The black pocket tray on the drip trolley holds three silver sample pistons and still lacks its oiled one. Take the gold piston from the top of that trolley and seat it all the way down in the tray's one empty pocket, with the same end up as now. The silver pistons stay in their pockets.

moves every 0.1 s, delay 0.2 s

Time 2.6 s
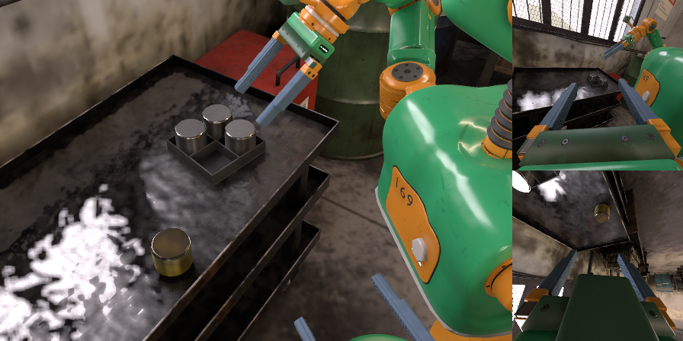C545 R499613395438574474538500408080e568593443 L522613313462507592587469539080e578646268

hold
R500503499503497500500
R499507498508492499500
R497514497515484498500
R494523495523474497500
R493528494528466497500
R492530493528462497500
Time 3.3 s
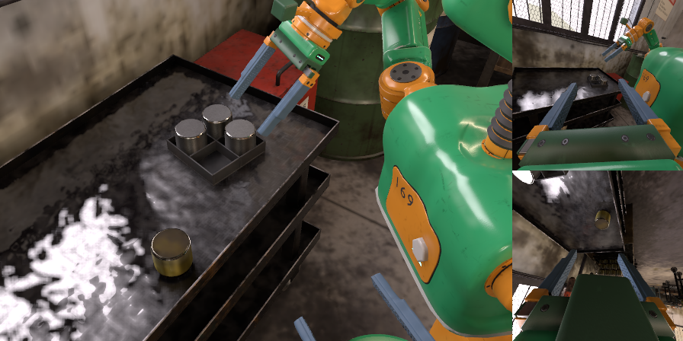C545 R497620394446581477560518422080e558592444 L522613313462507592587469539080e578646268

R492530493526460498500 L501500500
R491530493525458500500
R491530493523457502500
R490529493522456503500
R489529493520455506500
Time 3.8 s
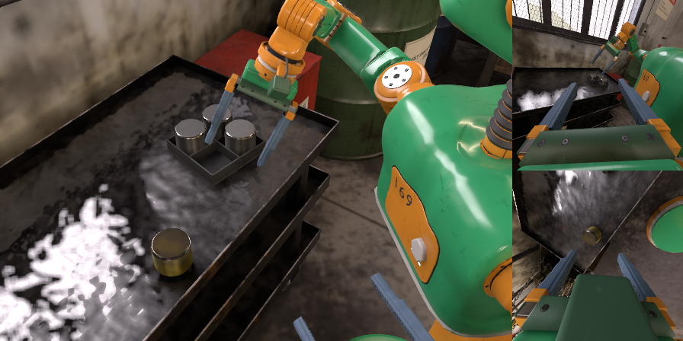C545 R491638390464592485592538511080e533605440 L522613313462507592587469539080e578646268

R487529492518455509500
R486527492518456512500
R485526492518456515500
R484525492518457518500
R483524492518458520500
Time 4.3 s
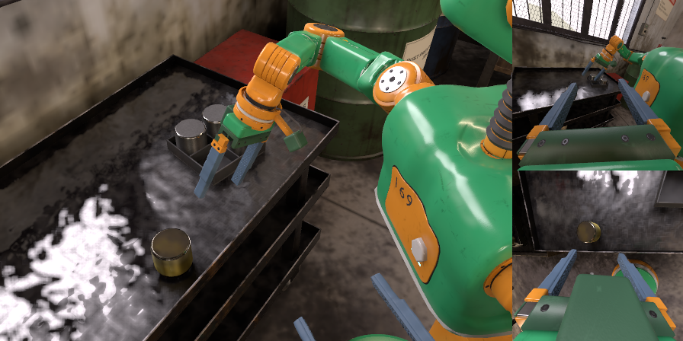C545 R483654385458589485540534585080e531612438 L522613313462507592587469539080e578646268

R482523492518460522500
R482521492519464523500
R486516494516472519500
R491509496511481513500
R495504498506490508500
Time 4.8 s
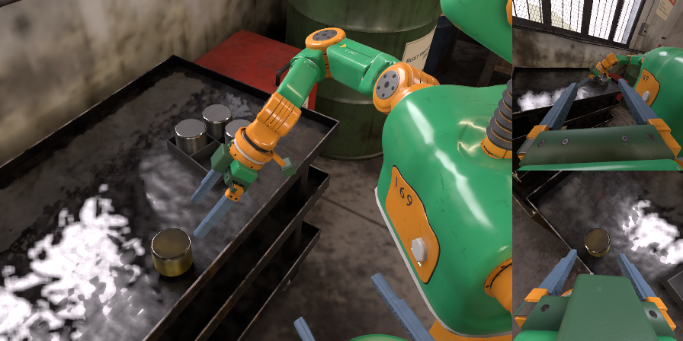C545 R474665381440576478471505596080e534616439 L522613313462507592587469539080e578646268

R498501499503496504500
hold
hold
hold
R499502500
R496506499
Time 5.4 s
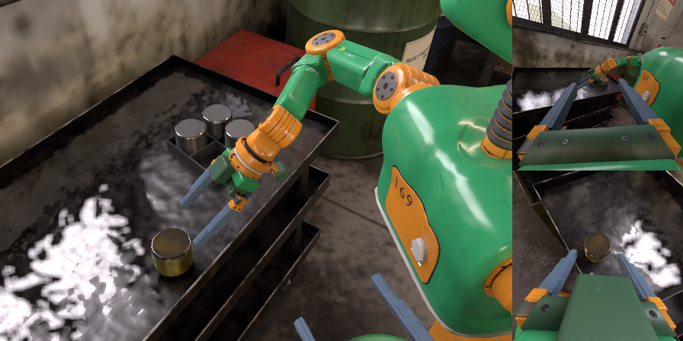C545 R473666380437574477465499594080e535616439 L522613313462507592587469539080e578646268

R493512498
R489516497499501499500
R486519495
R485520494
R487518495
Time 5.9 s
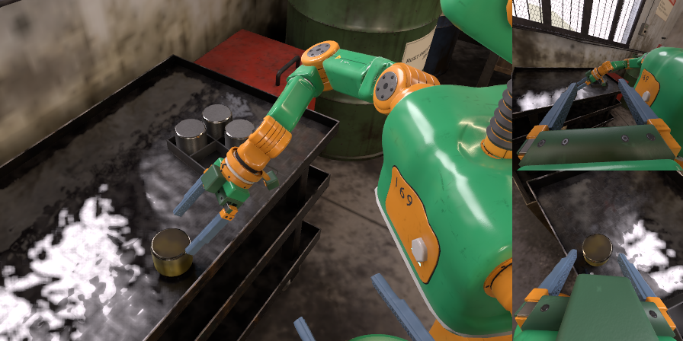C545 R467674378438575477465501594080e532623436 L522613313462507592587469539080e578646268

R489514497
R492509498
R495506498
hold
hold
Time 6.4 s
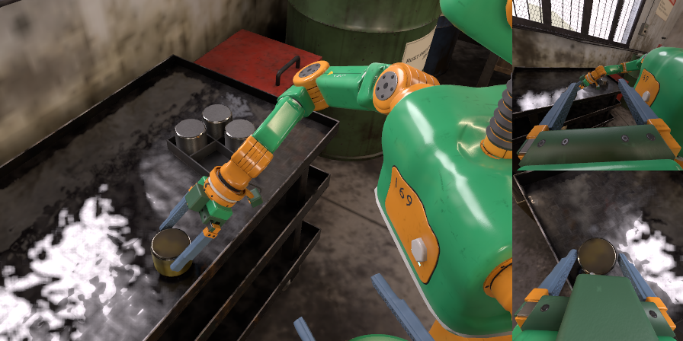C545 R462680377438575477465501594080e530628431 L522613313462507592587469539080e578646268

hold
R500500500
R500500500500500500460
R501500500500500500460
R501500501500500500460
R501500500500500500490
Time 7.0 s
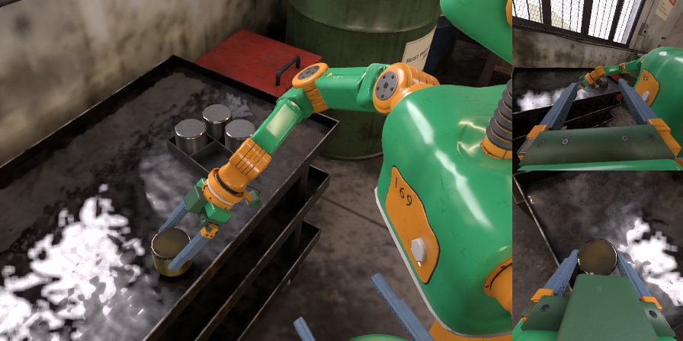C545 R462681376438575477465501594071e529628431 L522613313462507592587469539080e578646268

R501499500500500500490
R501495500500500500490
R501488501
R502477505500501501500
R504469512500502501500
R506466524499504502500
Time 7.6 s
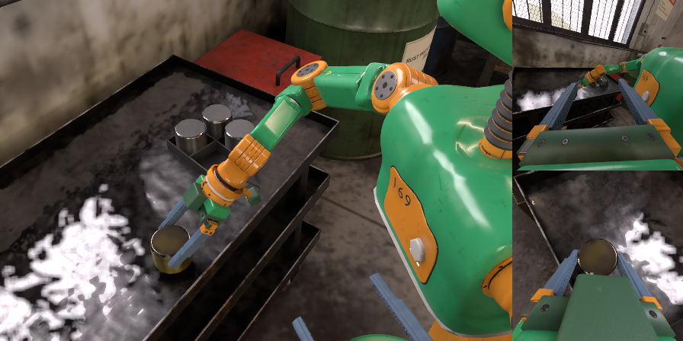C545 R462675378438575478466501594071e529626432 L522613313462507592587469538080e578646268

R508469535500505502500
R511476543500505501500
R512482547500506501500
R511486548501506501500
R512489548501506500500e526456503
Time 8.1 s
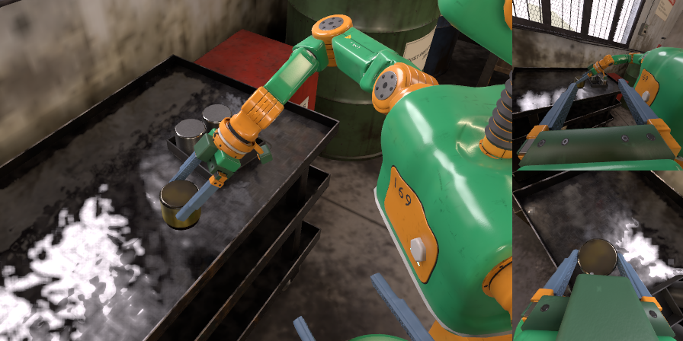C545 R467663397436574482475501597071e540604443 L522613313462507592587469538080e578646268

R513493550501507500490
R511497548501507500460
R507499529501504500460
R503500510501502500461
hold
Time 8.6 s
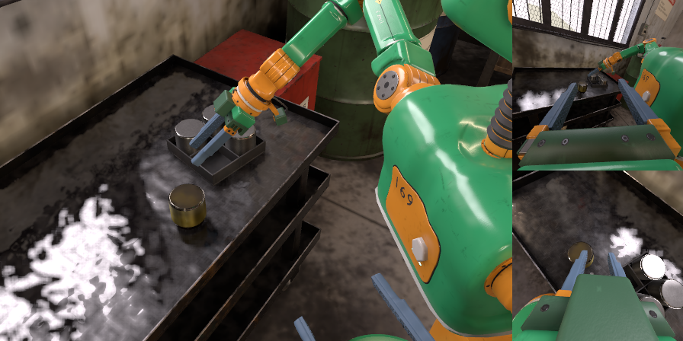C545 R472659420434574489484501599020e551586442 L522613313462507592587469538080e578646268

hold
R502500498500498500540
R503502496500496499540
R505505492501492498540
R507507489501488498540
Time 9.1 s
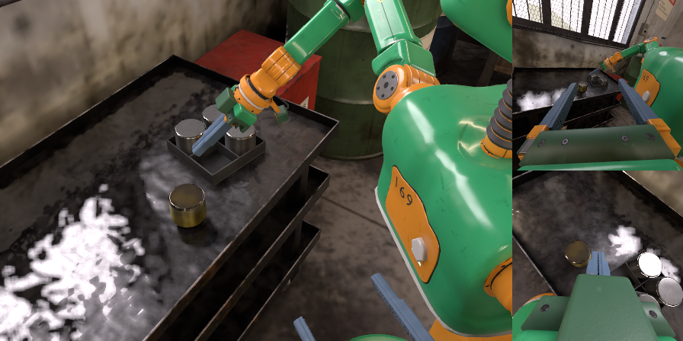C545 R473660420434574488482500598023e551586442 L522613313462507592587469539080e578646268

R508508487501486498539
R508509486501485498500
R506510487501486498500
R504510488500487499500
R502508491500490499500
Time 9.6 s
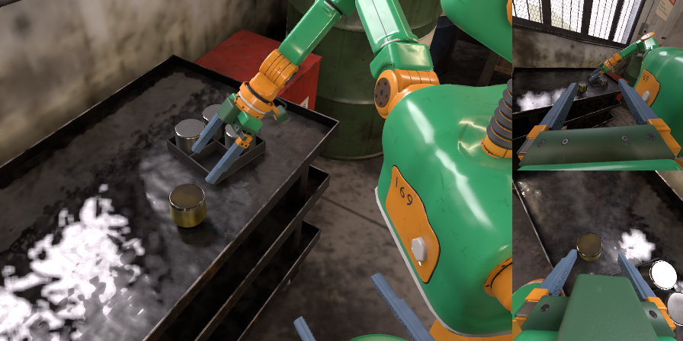C545 R476664413442577474458500591080e543581439 L522613313462507592587469539080e578646268

R501505496500494499500
R501502498
hold
hold
hold
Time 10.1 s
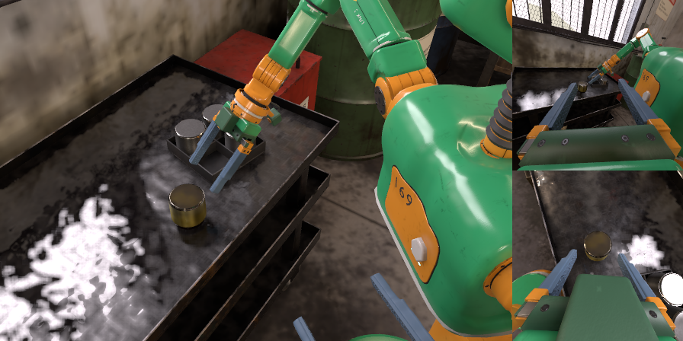C545 R476667411446578468449500586080e538579437 L522613313462507592587469539080e578646268

hold
R498504498
R494509496
R489516494500499501500
R485521491
R484523490
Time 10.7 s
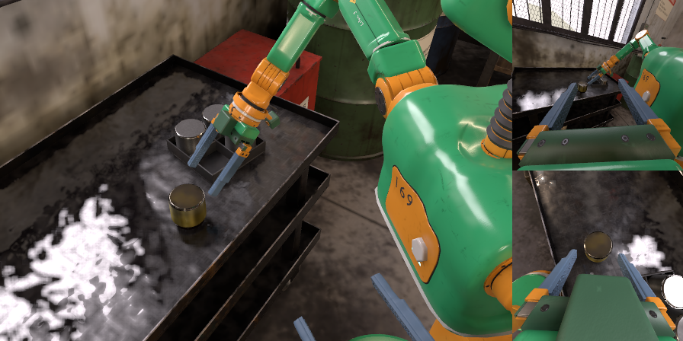C545 R474670409446578468449500586080e536585438 L522613313462507592587469539080e578646268

R485521492
R489515494
R493509496
R497504498
R500501499
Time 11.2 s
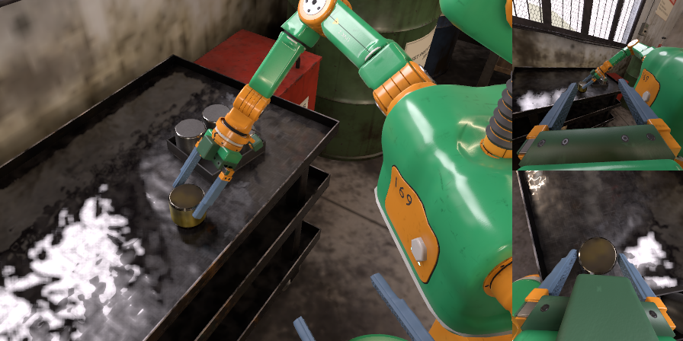C545 R466681405446578467448500586080e529596438 L522613313462507592587469539080e578646268

hold
hold
hold
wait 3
R502499500
hold
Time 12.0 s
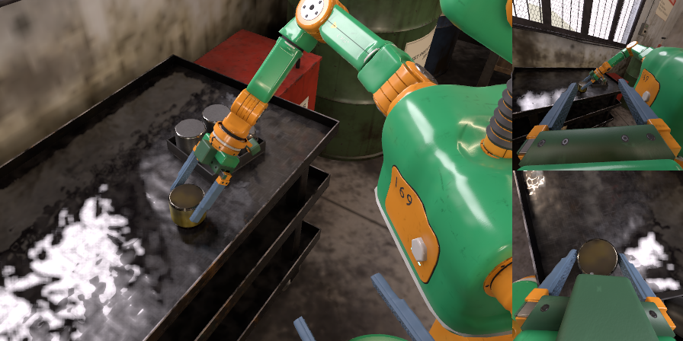C545 R466681405446577467448500586080e530597438 L522613313462507592587469539080e578646268

hold
hold
R500500500500501500460
R500500500500501500460
R501500499500500500460
R501499499500500500490
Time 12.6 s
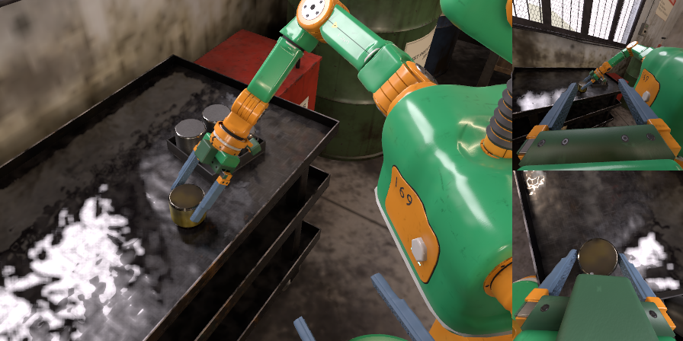C545 R466681405446578468449500586072e530598439 L522613313462507592587469539080e578646268

R501497499500500500490
R501494499500499500490
R501488499
R501483499
R501482499
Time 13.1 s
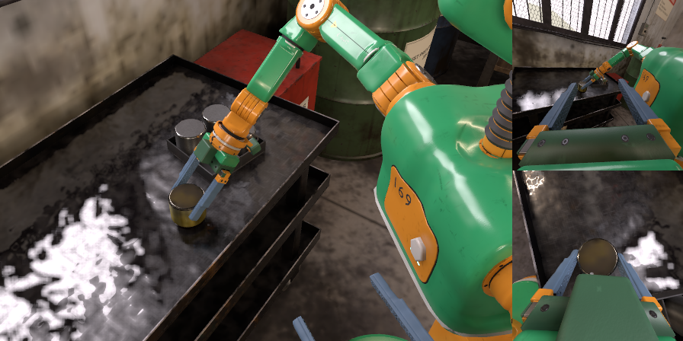C545 R466679405446578467448500586072e529594438 L522613313462507592587469539080e578646268

R501485500
R501490500
hold
hold
hold
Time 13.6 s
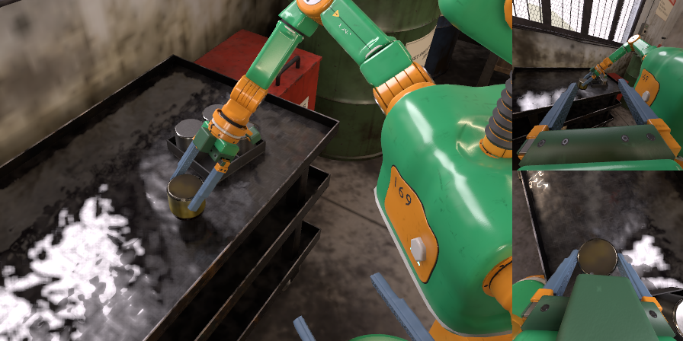C545 R466674405446578467448500586072e529588436 L522613313462507592587469539080e578646268

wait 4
R502492499
R502486501500502501500
R503478508500505501500
R507473517500509500500
R510474531500513500500
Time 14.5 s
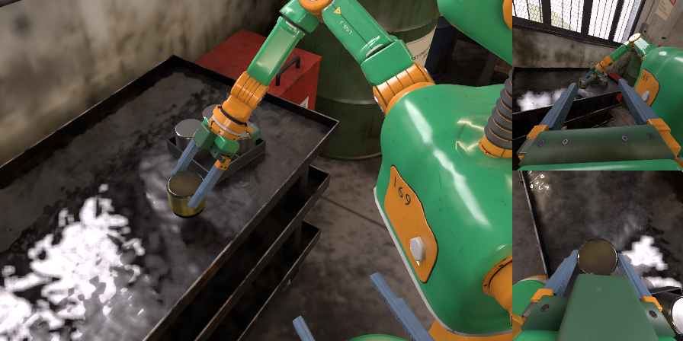C545 R466670406445578469450500587072e532584436 L522613313462507592587469539080e578646268

R512479542500516501500
R513485547501518501500
R514490548501518500500
R513494543500515500500
R511496537500512500500
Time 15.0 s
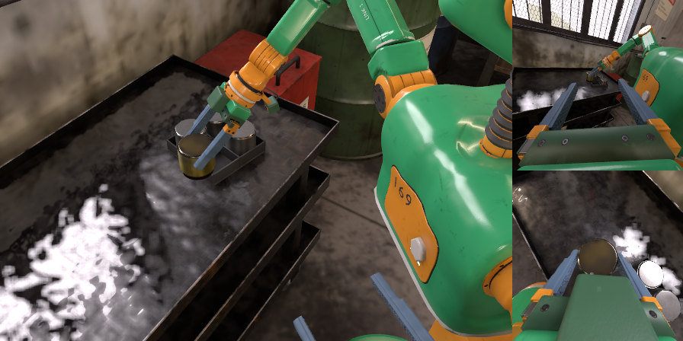C545 R472660426439577485476500597072e543574435 L522613313462507592587469538080e578646268

R509498527501509500500
R506499516501505500500
R503498507
hold
hold
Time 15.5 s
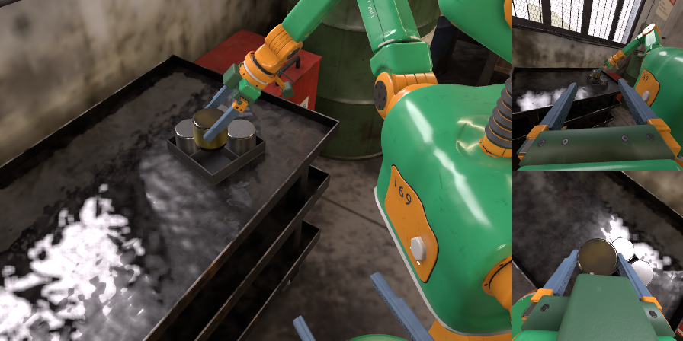C545 R476659441437578495492500600072e544572435 L522613313462507592587469539080e578646268

hold
R502501500
R502505501
R502510503500501500500
R502514503
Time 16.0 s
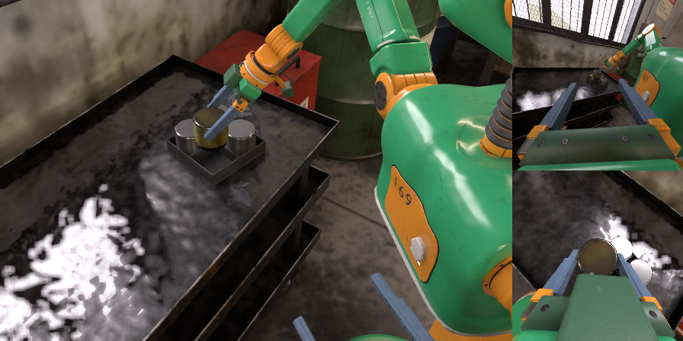C545 R476661441437578495492500600072e544574436 L522613313462507592587469539080e578646268

R503517501501501500500
R503516500
R502511499
R502506499
R502501498
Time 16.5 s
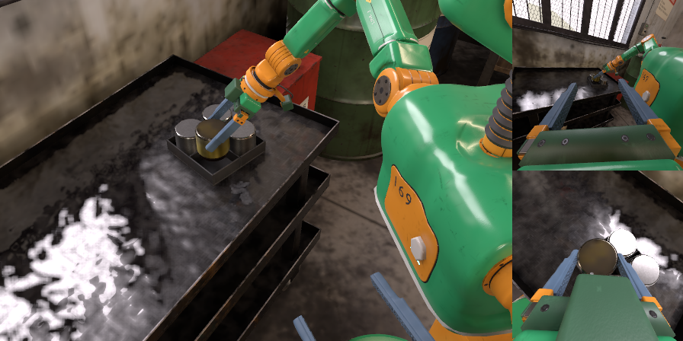C545 R477671443438578496493500600072e548585442 L522613313462507592587469539080e578646268

hold
hold
hold
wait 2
R501497500
hold
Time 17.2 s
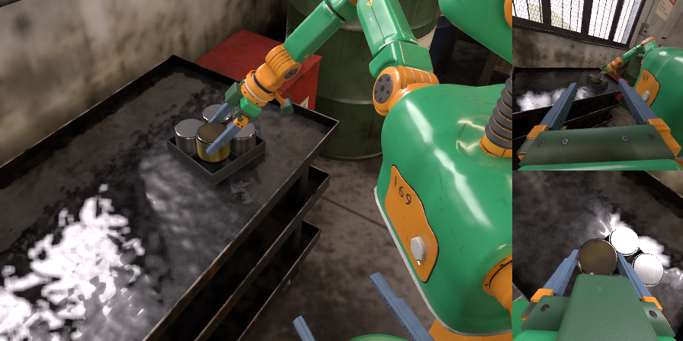C545 R477671442438578496493500600072e549587442 L522613313462507592587469539080e578646268

hold
hold
R502499498499500500500
R502500497
R502503498
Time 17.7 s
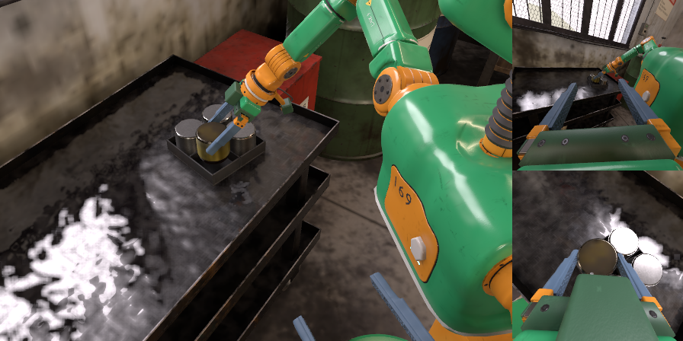C545 R477671442438578496493500600072e548586442 L522613313462507592587469539080e578646268

R502505499
R502508500
R502509499
R502509499
R502508499
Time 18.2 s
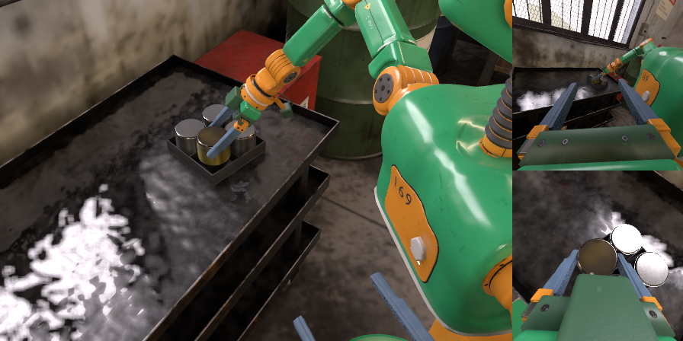C545 R477675442438578495493501600072e549591444 L522613313462507592587469539080e578646268

R502506499
R502504498
R502502498
hold
R502500499
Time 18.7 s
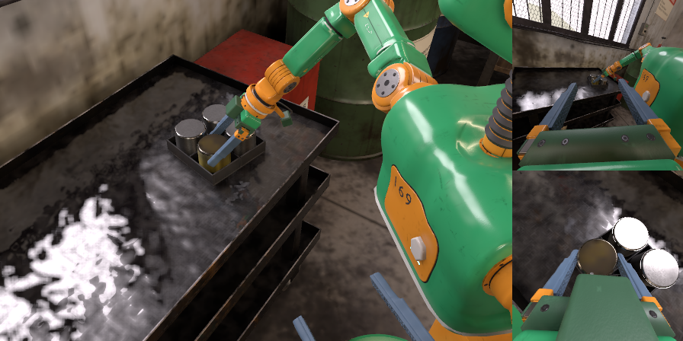C545 R477680442438578495493500600072e549596444 L522613313462507592587469539080e578646268

hold
hold
R501498500500500500500
hold
hold
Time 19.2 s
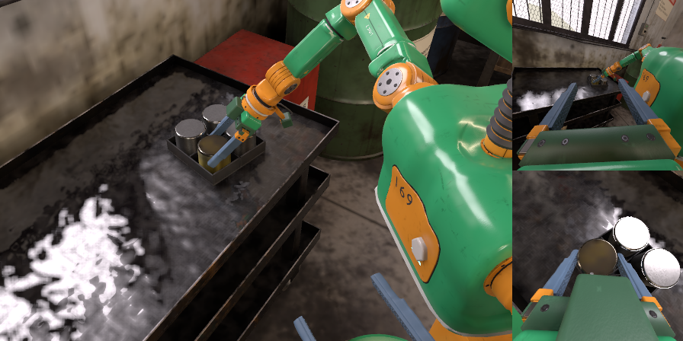C545 R477680442438578495493500600072e549596444 L522613313462507592587469539080e578646268

hold
hold
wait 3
R502497499500500500510
R501499499
hold
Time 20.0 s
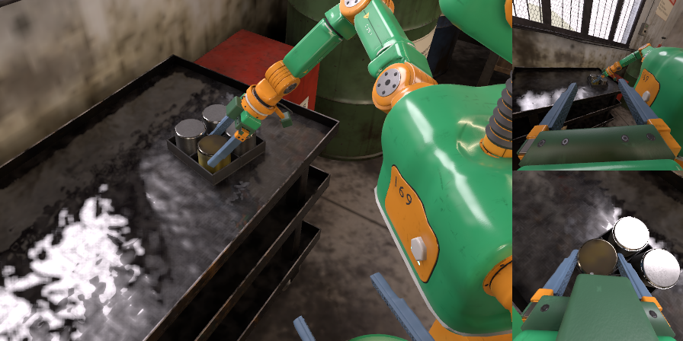C545 R477679442438578495493501600080e549595444 L522613313462507592587469539080e578646268

R503497500
R507490500
R513479499
R519467500500500499500
R523461500
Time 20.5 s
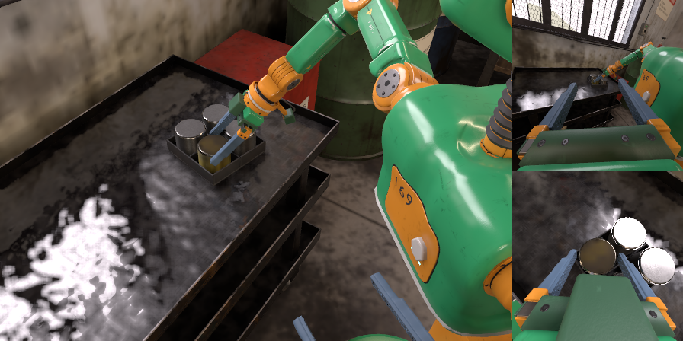C545 R481673443438578496493501600080e552590444 L522613313462507592587469539080e578646268

R525460499
R522467499
R516477499
R509488499
R504496500
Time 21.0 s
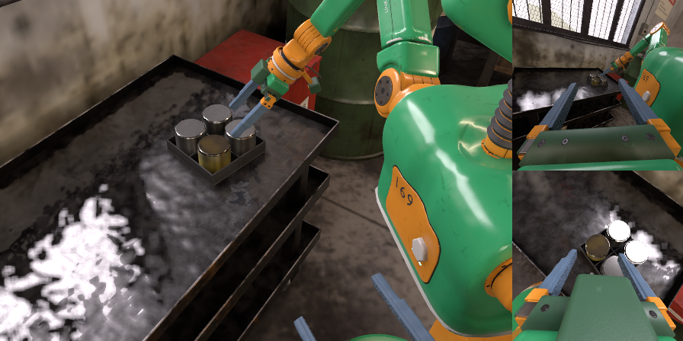C545 R491656443438578496494500600080e554567432 L522613313462507592587469539080e578646268

hold
hold
hold
hold
hold
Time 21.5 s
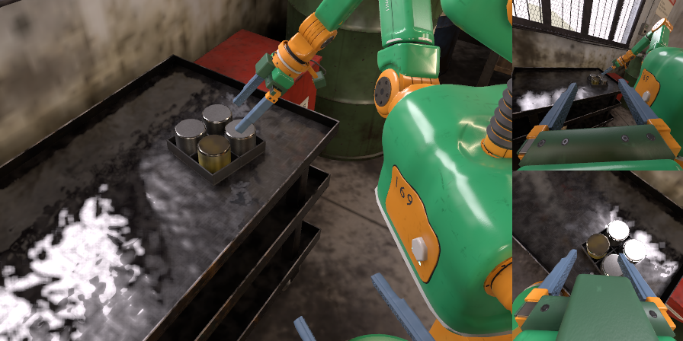C545 R492655443438578496494501600080e554566431 L522613313462507592587469539080e578646268

R500500500
hold
hold
R501500500
hold
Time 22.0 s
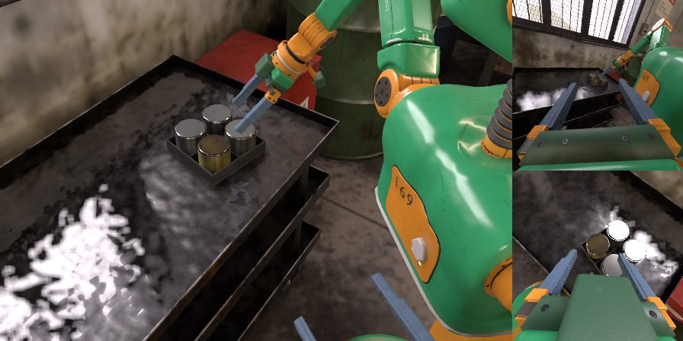C545 R492655443438578496494501600080e554566431 L522613313462507592587469539080e578646268

done
